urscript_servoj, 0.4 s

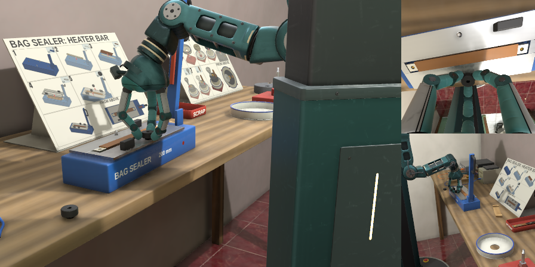R joints -53 -5 110 29 -78 133, 226 282 82, 0 0 -100, 19 -98 0, 23, tips 0 -20 152, 17 10 152, -17 10 152. Torso joints 807. Base. Camera -702 353 326, 95 -19 -26, -20 -98 0
servoj([-0.9288, -0.0873, 1.9226, 0.5080, -1.3574, 2.3193])
rq_move(216)
set_thumb([0.000, -0.020, 0.152])
set_index([0.017, 0.010, 0.152])
set_middle([-0.017, 0.010, 0.152])
set_torso([0.807])
set_base([0.000, 0.000, 0.0000])

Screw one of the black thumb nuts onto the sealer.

servoj([-1.0467, -0.1445, 1.9815, 0.1536, -1.1533, 2.9020])
rq_move(219)
set_base([0.000, 0.000, -0.0001])
